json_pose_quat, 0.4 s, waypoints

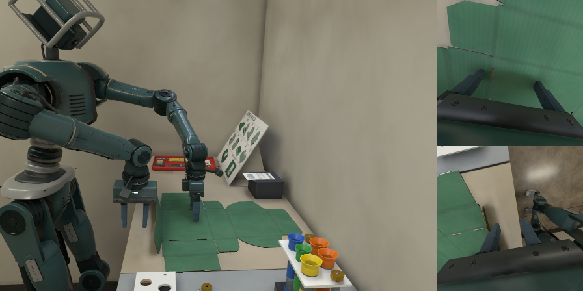R 365 -277 936, -6 12 -99, -98 -21 3, 43. L 503 -17 865, 0 0 -100, 19 -98 0, 106. Base. Camera 617 -1209 1403, -3 97 -24, 100 5 5
{"right": {"position": [0.365, -0.277, 0.936], "rotation": [0.029, -0.775, 0.628, 0.062], "gripper": 0.043}, "left": {"position": [0.503, -0.017, 0.865], "rotation": [0.000, -0.996, -0.095, 0.000], "gripper": 0.106}, "base": [0.000, 0.000, 0.000]}

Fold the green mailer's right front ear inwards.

{"right": {"position": [0.388, -0.285, 0.894], "rotation": [0.058, -0.774, 0.626, 0.073], "gripper": 0.053}, "left": {"position": [0.500, -0.016, 0.854], "rotation": [0.008, -0.996, -0.087, 0.006], "gripper": 0.107}}
